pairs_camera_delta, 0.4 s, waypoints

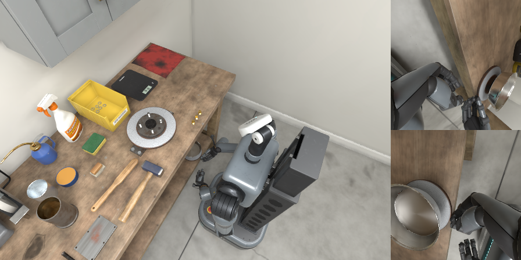R 50 211 1726, -84 54 6, 22 25 94, 0, tips 16 41 124, 24 52 124, 6 51 125, -13 51 121. L 42 309 1675, 16 -83 54, 36 -46 -81, 20, tips 17 -29 123, 25 -65 125, 6 -65 125, -14 -65 121. Camera 1827, 0 -54 -84

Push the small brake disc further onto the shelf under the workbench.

R: position x=-8 y=-5 z=+1 rotation rx=+0.3 ry=-0.3 rz=+0.5 thumb thumb_x=+1 thumb_y=+3 thumb_z=-1 index index_x=+0 index_y=-1 index_z=+0 middle middle_x=+0 middle_y=-1 middle_z=-1 ring ring_x=+0 ring_y=+0 ring_z=+0 | L: position x=+0 y=+0 z=+0 grip=-1 thumb thumb_x=+0 thumb_y=+0 thumb_z=+0 index index_x=+0 index_y=+0 index_z=+0 middle middle_x=+0 middle_y=+0 middle_z=+0 ring ring_x=+0 ring_y=+0 ring_z=+0
